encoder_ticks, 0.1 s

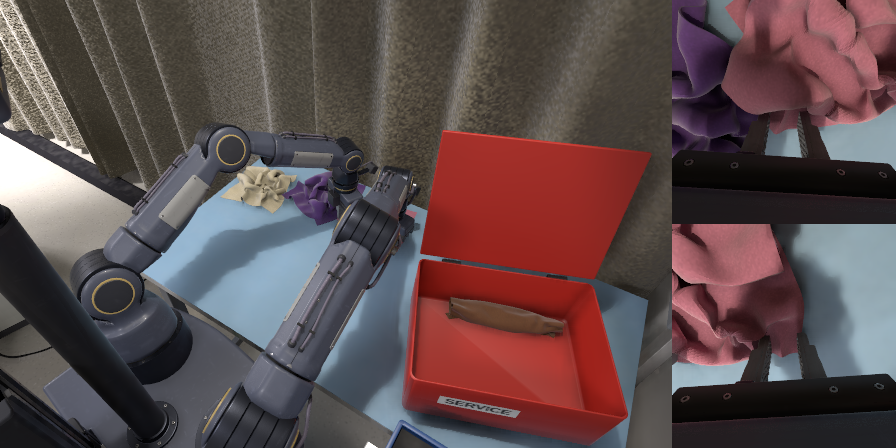R joints -15 69 -2 50 -19 65 22, 637 -51 14, 3 1 -100, 1 -100 -1, 28. L joints -9 67 3 52 -25 67 1, 639 100 14, 0 1 -100, -35 -94 -1, 30. Torso joints 515. Base. Camera -23 -434 868, 53 45 -72, 65 -76 0
1874,2831,2027,2622,1827,2791,2302,28,1945,2808,2084,2634,1760,2815,2060,30,515,0,0,2048

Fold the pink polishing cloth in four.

1873,2835,2023,2621,1824,2791,2303,26,1947,2813,2085,2632,1762,2813,2059,26,515,0,0,2048
